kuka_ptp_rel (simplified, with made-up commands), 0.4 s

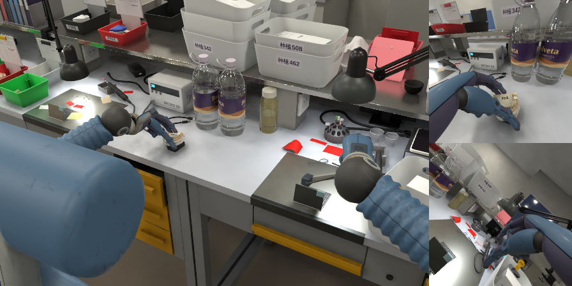R joints 80 51 -65 123 26 -63 61, 779 -147 172, 56 14 -82, 79 21 57, 30, tips 15 9 144, 15 74 142, 2 34 80, -9 31 70. L joints 46 58 -29 104 41 -57 83, 846 440 34, 44 -48 -76, -79 -61 -8, 64, tips 16 0 143, 24 -78 143, 6 -80 143, -10 -36 58. Torso joints 236. Camera -96 -349 810, 70 46 -55, 53 -85 -4

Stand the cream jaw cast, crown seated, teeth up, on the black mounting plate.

R: GRIP(29.5)
L: PTP_REL {A1 -0.19, A2 -0.13, A3 0.06, A4 -0.03, A5 -0.50, A6 -0.11, A7 0.52}
L: GRIP(49.1)
